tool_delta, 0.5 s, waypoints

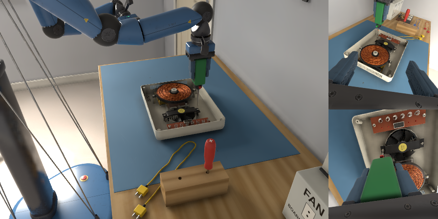R 116 489 932, 0 100 0, -97 0 -23, 46. L -127 435 1223, 54 35 -77, -82 0 -57, 94. Base. Camera 690, -2 57 82, 100 3 0

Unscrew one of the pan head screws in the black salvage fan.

R501499521499501500490 L500500500 B500500500
